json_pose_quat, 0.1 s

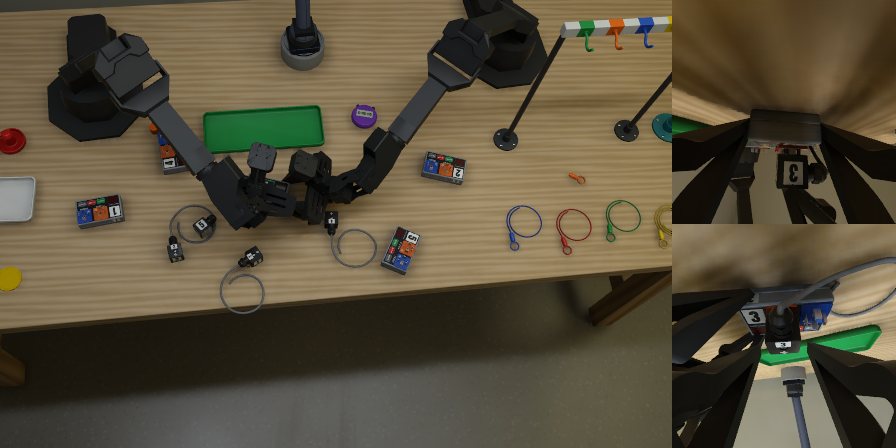R 358 -139 70, -63 28 -73, -42 -91 1, 42. L 360 -106 18, -27 -74 -61, 94 -34 0, 55. Camera 1023 -213 1412, -38 14 -92, 19 98 7
{"right": {"position": [0.358, -0.139, 0.070], "rotation": [0.073, -0.907, 0.202, 0.362], "gripper": 0.042}, "left": {"position": [0.360, -0.106, 0.018], "rotation": [0.254, 0.735, 0.515, -0.361], "gripper": 0.055}}

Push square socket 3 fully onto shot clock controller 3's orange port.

{"right": {"position": [0.358, -0.139, 0.082], "rotation": [0.074, -0.907, 0.202, 0.361], "gripper": 0.038}, "left": {"rotation": [0.253, 0.736, 0.515, -0.361], "gripper": 0.050}}
